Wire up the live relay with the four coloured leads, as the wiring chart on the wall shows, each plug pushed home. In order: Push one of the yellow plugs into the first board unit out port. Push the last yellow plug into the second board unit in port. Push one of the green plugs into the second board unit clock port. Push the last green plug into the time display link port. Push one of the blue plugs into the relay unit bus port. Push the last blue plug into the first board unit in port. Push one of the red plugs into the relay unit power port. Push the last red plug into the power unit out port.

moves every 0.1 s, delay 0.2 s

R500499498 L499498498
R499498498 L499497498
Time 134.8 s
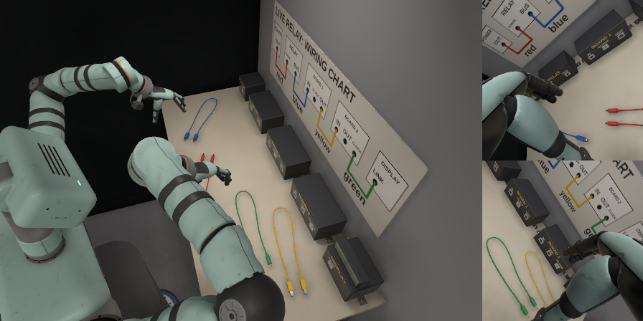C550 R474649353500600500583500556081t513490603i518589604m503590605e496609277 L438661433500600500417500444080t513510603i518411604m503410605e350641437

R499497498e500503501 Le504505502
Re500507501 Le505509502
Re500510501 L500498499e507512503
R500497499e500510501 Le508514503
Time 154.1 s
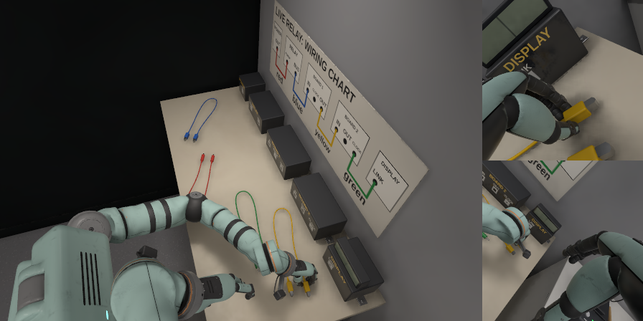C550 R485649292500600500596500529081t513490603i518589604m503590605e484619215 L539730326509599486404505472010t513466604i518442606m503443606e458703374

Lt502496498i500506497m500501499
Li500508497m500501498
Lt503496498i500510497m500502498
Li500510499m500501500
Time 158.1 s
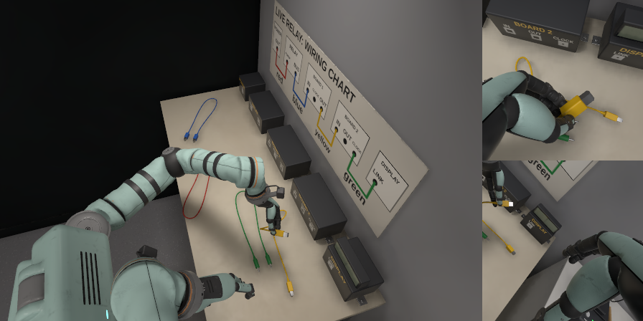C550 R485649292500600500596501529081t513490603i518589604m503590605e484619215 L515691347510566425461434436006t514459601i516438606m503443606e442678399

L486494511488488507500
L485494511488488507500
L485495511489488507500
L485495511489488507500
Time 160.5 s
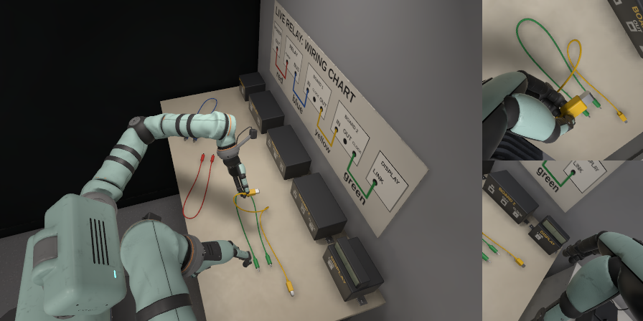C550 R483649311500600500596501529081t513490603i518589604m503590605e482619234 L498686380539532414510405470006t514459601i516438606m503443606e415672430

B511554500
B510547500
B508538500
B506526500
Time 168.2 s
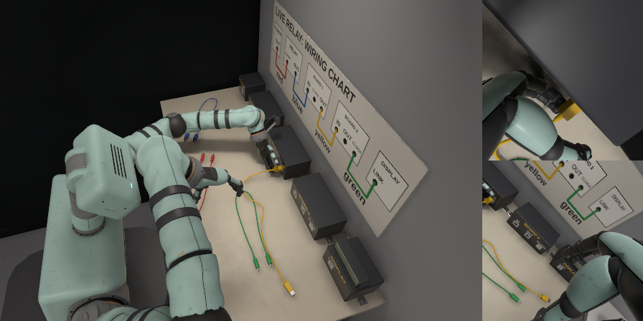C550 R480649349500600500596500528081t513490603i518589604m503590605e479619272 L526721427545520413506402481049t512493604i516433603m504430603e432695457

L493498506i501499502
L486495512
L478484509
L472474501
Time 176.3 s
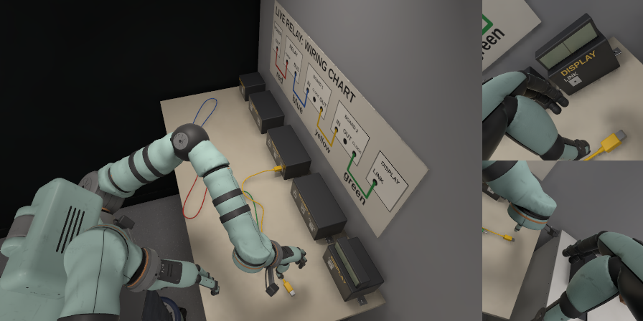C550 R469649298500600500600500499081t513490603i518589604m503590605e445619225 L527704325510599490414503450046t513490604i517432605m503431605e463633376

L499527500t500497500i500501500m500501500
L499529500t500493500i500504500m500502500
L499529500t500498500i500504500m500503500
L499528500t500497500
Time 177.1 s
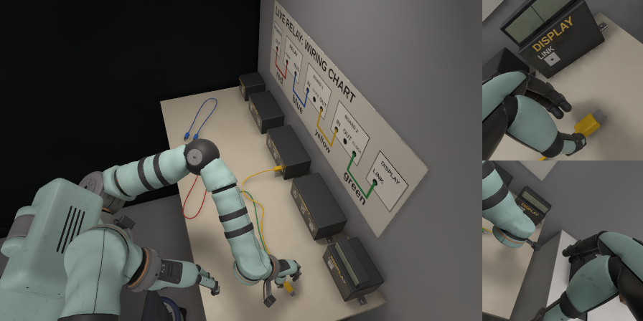C550 R469649298500600500600500499081t513490603i518589604m503590605e445619225 L527725325510599489413503451029t513482604i517441605m503440605e469644374

L498505500t500498500i500502500m500501500
Lt500493499i500505499m500503500
L499500501t501488497i500508498m501505499
Lt501491498i500505499m500503499
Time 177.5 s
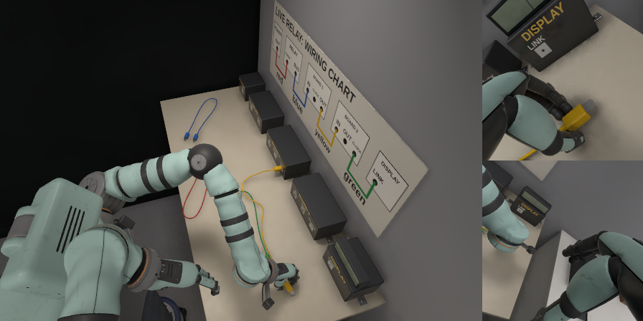C550 R469649298500600500600500499081t513490603i518589604m503590605e445619225 L527730325510599489413504451024t513479604i518443605m503442605e470647373

L499499500t500505501i500495501m500498501
Lt500508502i500494502m500496502
Lt500505502i500497501m500502502
Lt500502501m500503501
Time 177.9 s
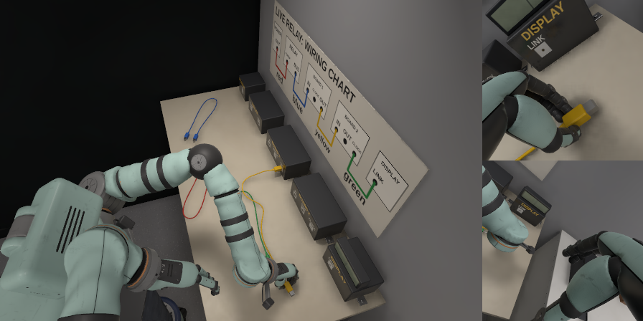C550 R469649298499600500600501499081t513490603i518589604m503590605e445619225 L527730325510599489413504451017t513475604i518445605m503445604e470647373

Lm500505500
Lm500506500
Lm500505500
Lm500505500
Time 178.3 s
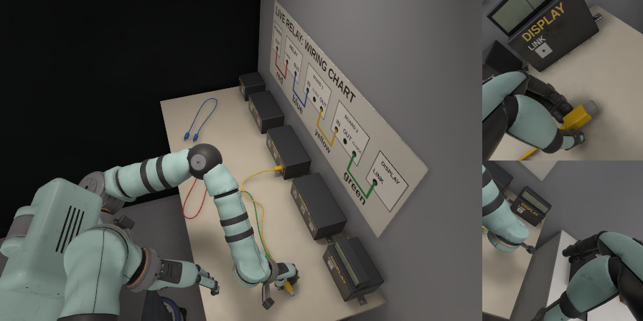C550 R469649298500600500600500499081t513490603i518589604m503590605e445619225 L527730325510599489413504451020t513478605i518443606m503447605e470647373

Lm500505500
Lm500505500
Lm500505500
Lt500493499i500505499m500501500
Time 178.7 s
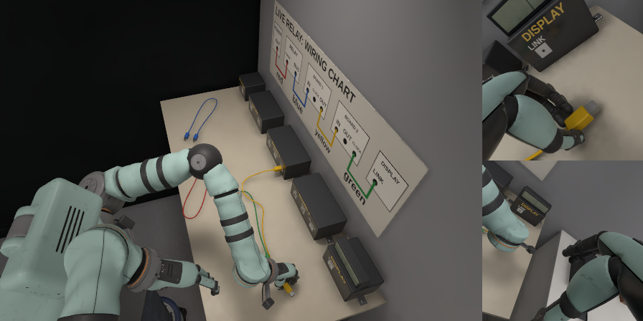C550 R469649298500600500600500499081t513490603i518589604m503590605e445619225 L527730325510599489413504451017t513478605i518443606m503453605e470647373

Lt501486497i500509498m500501499
Lt501481494i500512496m500503497
Lt500485495m500504497
Lt501484494i499508497m500505498
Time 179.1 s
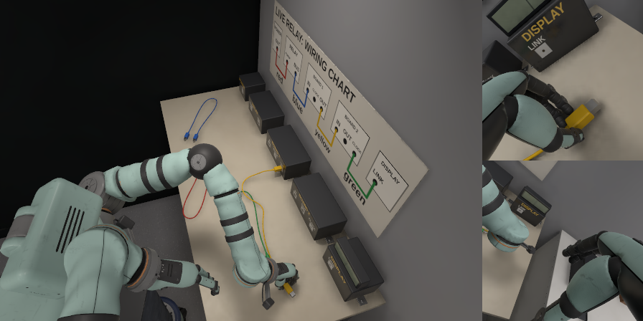C550 R469649298500600500600500499081t513490603i518589604m503590605e445619225 L527730325510599489413504451011t513475605i518448605m503456605e470647373

hold
hold
L499487501t501485495
L499475501
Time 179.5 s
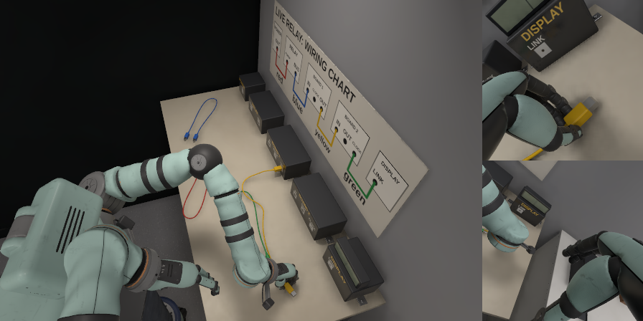C550 R469649298500600500600500499081t513490603i518589604m503590605e445619225 L527730325510599489413504451008t514473604i517449604m503455604e470647373

L499466500t500490497i500506499m501504499
L499461500
L498460502501498500500t500489497
L498462507501496500500i500507498m501505498
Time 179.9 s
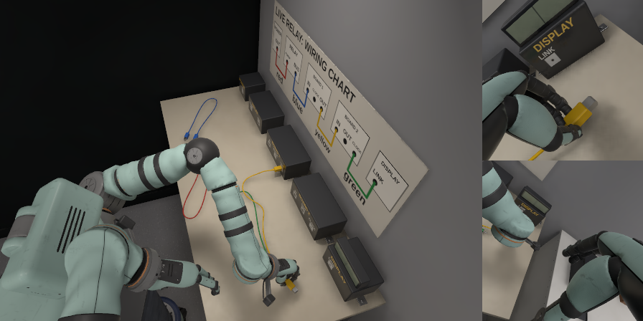C550 R469649298499600500600501499081t513490603i518589604m503590605e445619225 L527721325510599489413504451009t514473604i517448605m503455605e468642375

L496469515500491500500t500488497
L494479524500485500500
L493489529500483500500t500487496m500506497
L493496531500482500500t500486495i500509497m500507497
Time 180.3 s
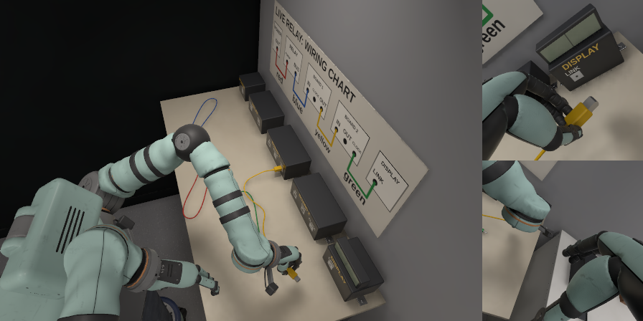C550 R469649298500600500600500499081t513490603i518589604m503590605e445619225 L526706328511599490417504445009t514473604i517449605m504455606e463633378

L492499531501482500500t501484495i500510497
L493500530501482501500t501483494
L493500530500481501500m500507496
L493500531501481500500i499510496m500508496
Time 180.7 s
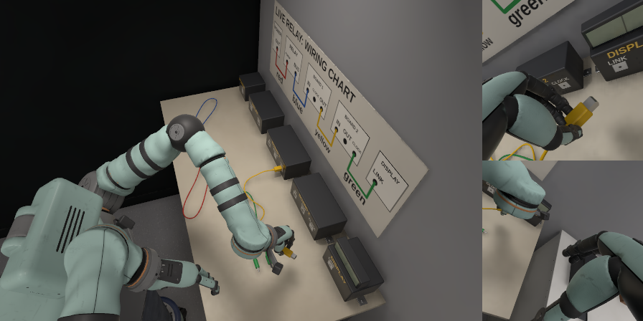C550 R469649298499600500600501499081t513490603i518589604m503590605e445619225 L523703342513599493434504425008t514473604i518449605m504455606e460630382

L493499530501482500500
L492499530501482500500
L492499530501482500500
L493499530500482500500
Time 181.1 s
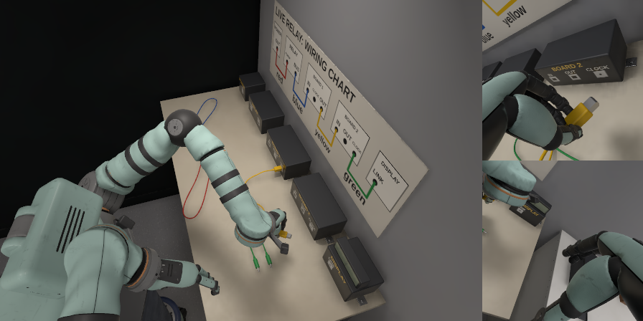C550 R469649298499600500600501499081t513490603i518589604m503590605e445619225 L521704355514599497457503410008t514473604i518449605m503456606e458629386

L493500530500482500500
L493500529501483500500t500485495i499508497m501506497
L493499530501482500500t500487496i499507498m501506498
L493499529501482500500e500507511
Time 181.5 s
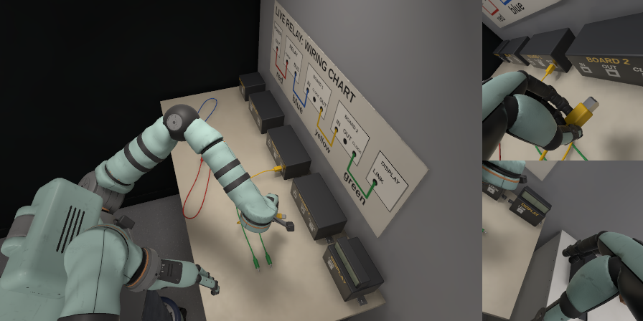C550 R469649298500600500600500499081t513490603i518589604m503590605e445619225 L518704369515599501484503401008t514473604i518449605m503456606e457629390

L493501529501483500500i500507498e502512514
L493506529500483501500e503514513
L496518526500485500500
L499529521501488500500
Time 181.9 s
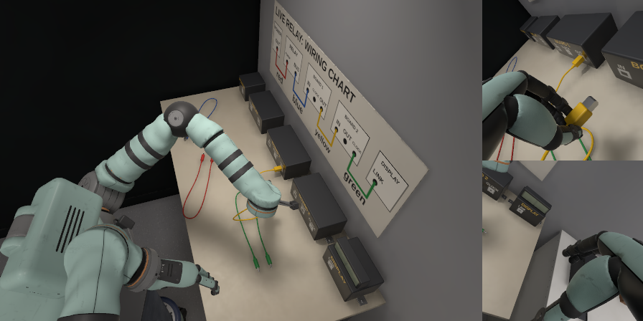C550 R469649298500600500600500499081t513490603i518589604m503590605e445619225 L515704382514599505511504401008t514473605i517449605m503455606e456632396

L502535512501493500500
L505535504t500485495i500509497
L509522503t501484495i500510497m500507496
L511508503t501482494i500511496m500508496
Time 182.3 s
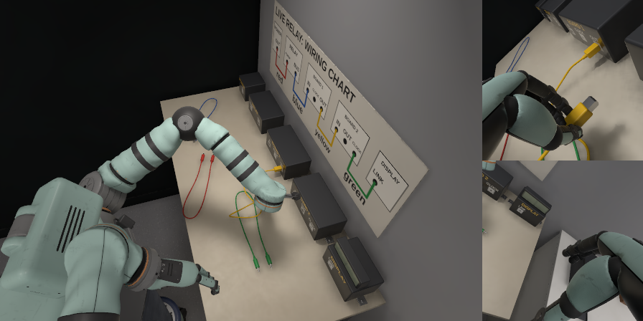C550 R469649298500600500600500499081t513490603i518589604m503590605e445619225 L515717391512599508528504404008t514473605i517449605m503455606e460640399

L507500502
hold
Lt500484495i499509497m502506497
Lt500487496i499507498
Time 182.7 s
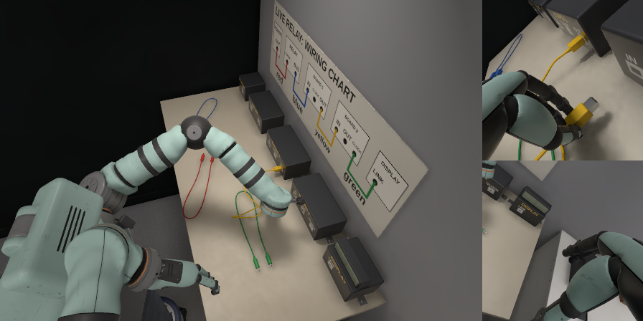C550 R469649298500600500600500499081t513490603i518589604m503590605e445619225 L520723393512599508529504404008t514473605i518450605m502456606e463645397

hold
Lm500506497
L504498501500501500500
L514498504501504502500
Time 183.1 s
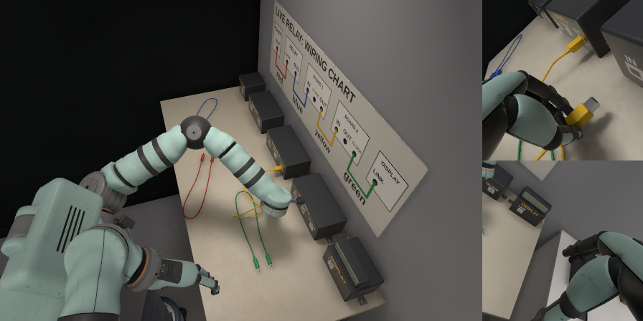C550 R469649298500600500600500499081t513490603i518589604m503590605e445619225 L520723393512599508528504404008t514474605i518449605m504456606e463645397

L520498506502506503500
L521498506503506502500t500485496i499508497
L519498505502504501500t501484495i499509497m501507497
L513498503t501482494i499510496
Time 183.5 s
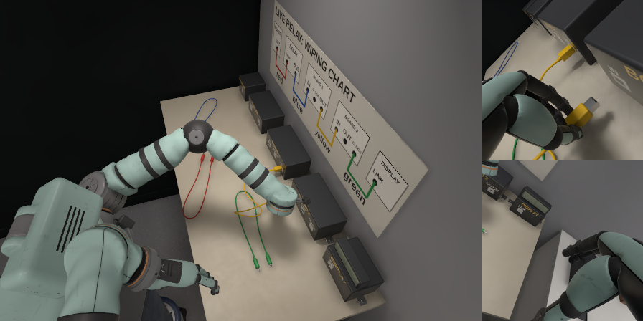C550 R469649298500600500600500499081t513490603i518589604m503590605e445619225 L525723394510599509524506403008t514474605i518449605m503456606e465647394

L508497502t501481493i500511496m501508496
L506498502
L504498502t500486496i500507498m500506497
hold
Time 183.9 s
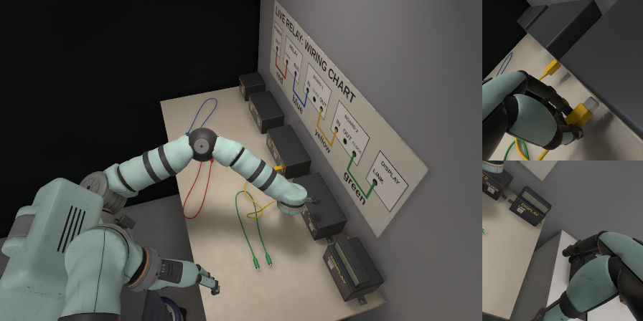C550 R469649298500600500600500499081t513490603i518589604m503590605e445619225 L532723396509599510520508402008t514474605i518450605m503456606e468650390

L500499500t501484495i499508497m501507497
Lt501482494i499510496m501508496
Lt501481493i499511496
hold
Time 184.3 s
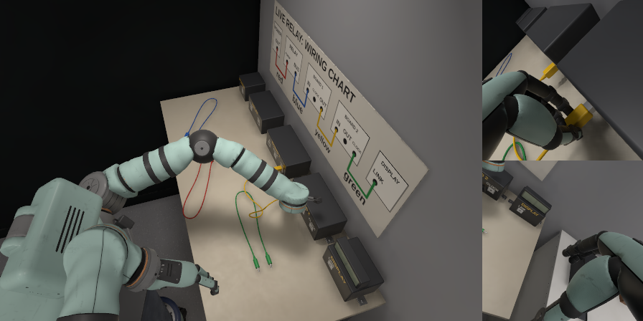C550 R469649298500600500600500499081t513490603i518589604m503590605e445619225 L533723397509599510520508402008t513474605i518450605m503456606e468651390

hold
hold
L500498500t503472488i499517493m501511494
L502498501t505463480i499524488m502515491
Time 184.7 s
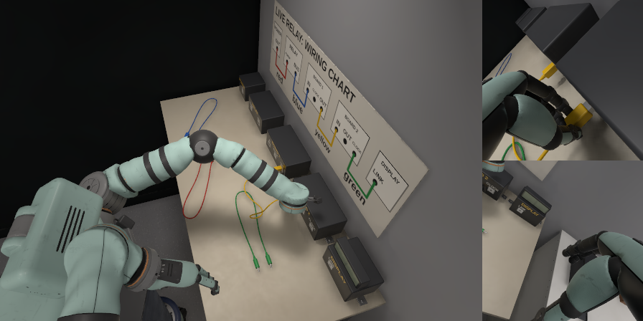C550 R469649298500600500600500499081t513490603i518589604m503590605e445619225 L533723397509599510520508402008t513473605i517450605m503456606e468651390

L504498501t505462479
L506499502
L507499502t505462479i500524488
L508499502
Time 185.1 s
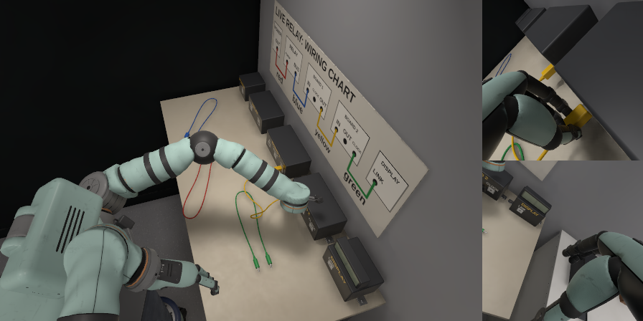C550 R469649298500600500600500499081t513490603i518589604m503590605e445619225 L534723397509599510520508402007t513473605i517450605m502456606e469652389

L508499503t506461478m503516491
hold
hold
L506499502
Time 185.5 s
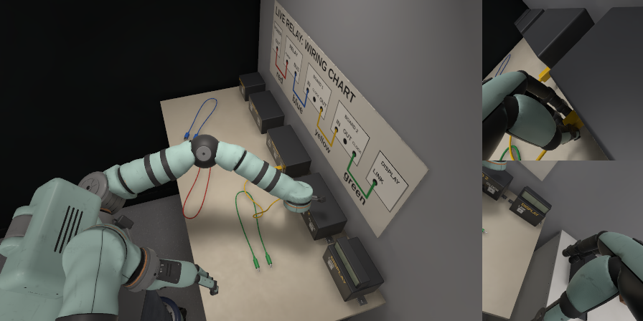C550 R468649298500600500600500499081t513490603i518589604m503590605e445619225 L536723397508599510521508402007t511473604i516450605m502456606e470654388

hold
hold
L503499501
L500499500501501499500
L498499500
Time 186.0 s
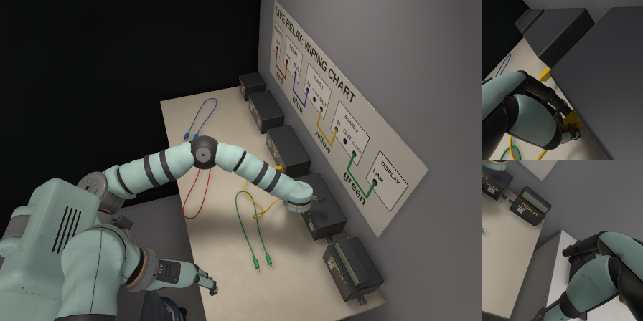C550 R468649298500600500600500499081t513490603i518589604m503590605e445619225 L536723397508599510521508402007t511472604i516450605m502455607e470655387

L497498499
L497498499
hold
hold
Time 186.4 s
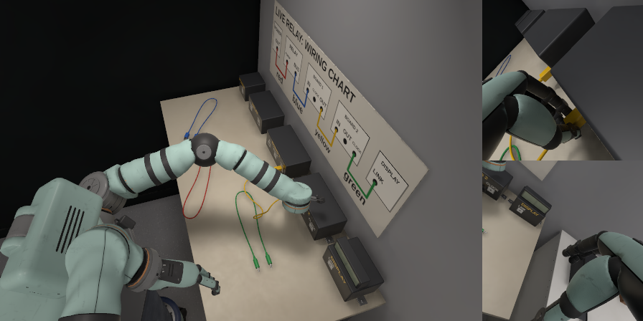C550 R469649298499600500600501499081t513490603i518589604m503590605e445619225 L535723397509599511520509402007t513472605i516450605m503456607e469653388

Lt504465482i500523489m502514492
Lt502480492i500511495m501503497
Lt500500499i501498499m500491500
Lt500507500i501493500m500489500
Lt499508500i501493500m500488499
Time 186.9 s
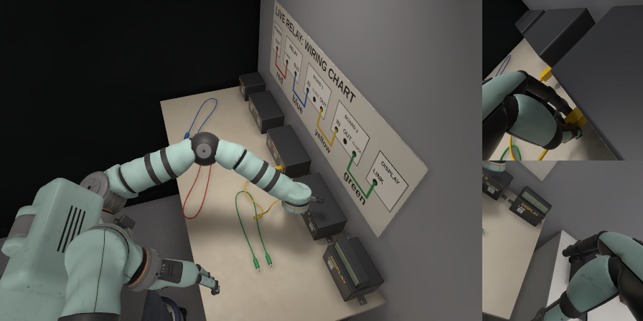C550 R469649298500600500600500499081t513490603i518589604m503590605e445619225 L535723397509599511520509402008t513472605i517449605m502455606e469652389

Lt499507500i501494500m501492499
Lt500503500i500498500m501496499
Lt500501500m501499500
Lt500499500
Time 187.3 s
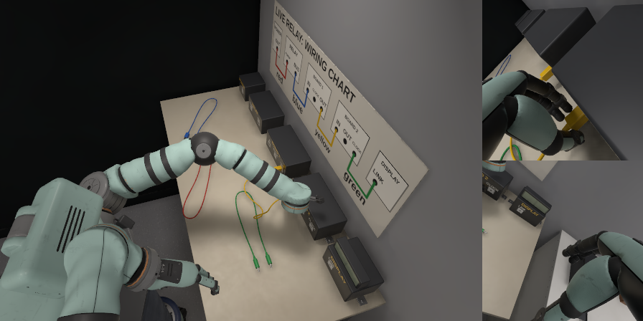C550 R469649298500600500600500499081t513490603i518589604m503590605e445619225 L535723397509599511520509402025t512480604i518442605m503442605e469652389

Li500501500
L497493499
L494483497
L486474495e494485505
Re502500499 L477467492e487479513
L470464490
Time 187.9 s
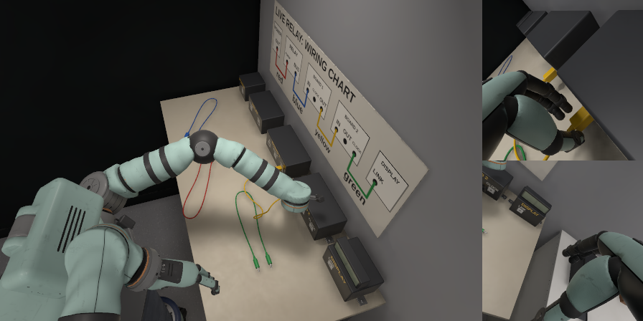C550 R469649298499600500600501499081t513490603i518589604m503590605e445619225 L534720397509599511520509402024t513479604i518442605m504442605e468650389

L466465489500501501500
L468468485500505502500
L474475481500510502500
L481484479500514502500
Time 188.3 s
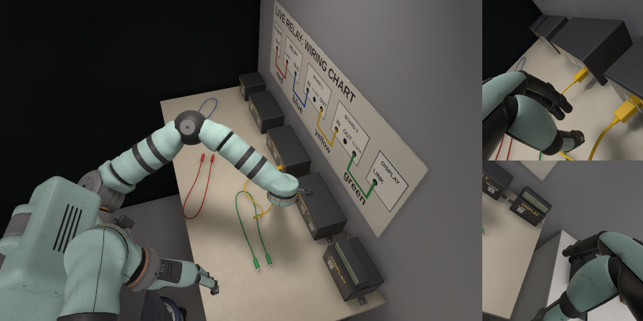C550 R469649298499600500600501499081t513490603i518589604m503590605e445619225 L522705393510599511519509402024t513479604i518443605m504442605e460637396

L488491479500516502500
L493496480499517501500
L496500481499518501500
L498502481500518501500
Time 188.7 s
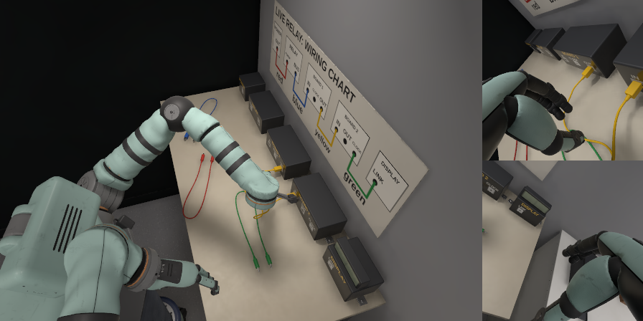C550 R469649298499600500600501499081t513490603i518589604m503590605e445619225 L514698384510599509499509400024t513479604i518443605m504442605e453630398

L499503482500518501500
L500503482499518501500
L500503481499518501500
L500504482500518501500
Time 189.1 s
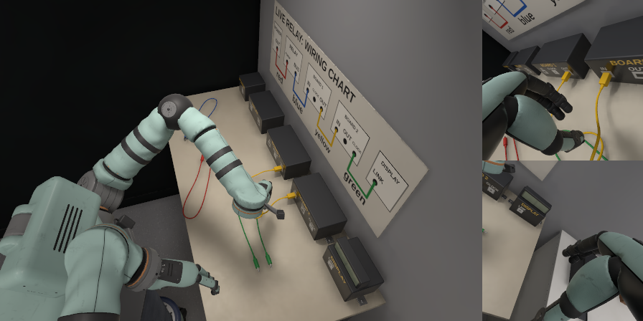C550 R469649298499600500600501499081t513490603i518589604m503590605e445619225 L513700376511599506471509405024t513479604i518443605m504442605e452629399

L500504482500518501500
L499503482499518501500
L499503482499517501500
L500504482499517500500
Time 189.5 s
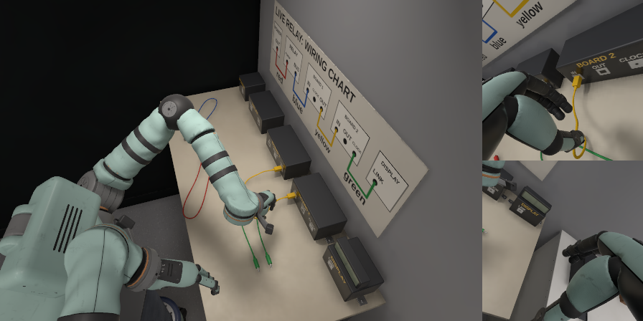C550 R469649298499600500600500499081t513490603i518589604m503590605e445619225 L514702367510599503446508416024t513479604i518443605m504442605e453630399

L500504482499518500500
L500503482499518501500
L500503482499518501500
L500505482500518500500
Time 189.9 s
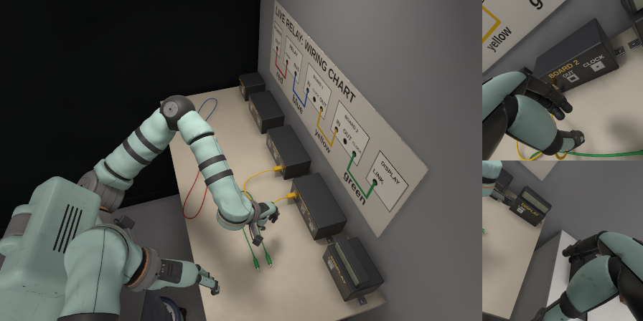C550 R469649298500600500600500499081t513490603i518589604m503590605e445619225 L514704359509600500425507434024t513479604i518443605m504442605e453631400

L500505482500518500500
L500509483499517501500
L500516484499515501500
L499519489499511500500
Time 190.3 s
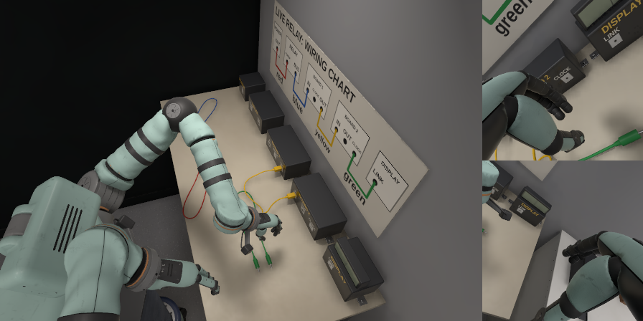C550 R469649298500600500600500499081t513490603i518589604m503590605e445619225 L514707351508600497410506457024t513479604i518443605m504442605e454633401

L499519495499505500500
L499514499
L499506500
hold
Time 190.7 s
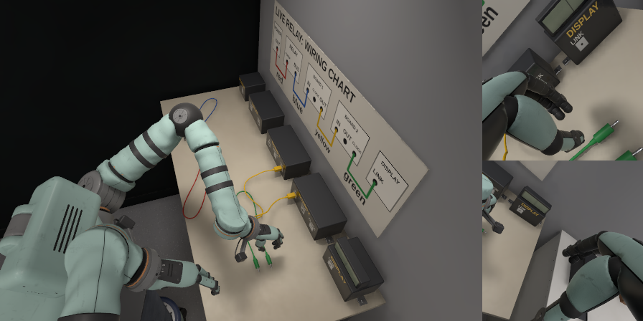C550 R469649298499600500600501499081t513490603i518589604m503590605e445619225 L515715346506600495404505472024t513479604i518443605m504442605e457638401

hold
L499509500
L499521500
L499523500
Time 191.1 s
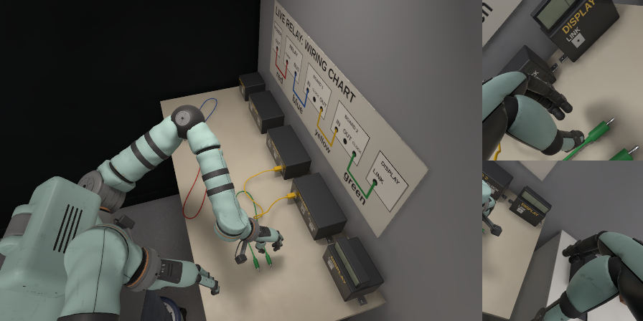C550 R469649298500600500600500499081t513490603i518589604m503590605e445619225 L514717346506600495404504472024t513479604i518443605m504442605e458639401

L499520500500501500500
L499516500
L499512500
L498506500
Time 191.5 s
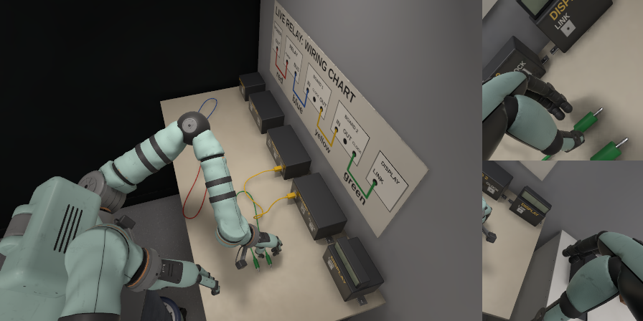C550 R469649298499600500600501499081t513490603i518589604m503590605e445619225 L515727346506600495404504473024t513479604i518443605m504442605e461644399

L498501499
hold
hold
L500500500t500499501i500502500m500503500
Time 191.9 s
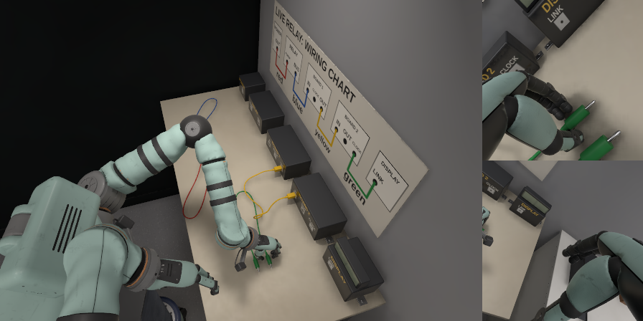C550 R469649298500600500600500499081t513490603i518589604m503590605e445619225 L514730346506600495404504473023t512478604i518443605m504442605e462647399

L500499500t500497500i500504500m500505500
Li500504500m500505500
Lt501495500i500504500m500505500
Li500504500m500505500
Lt500496500i500504500m500505500
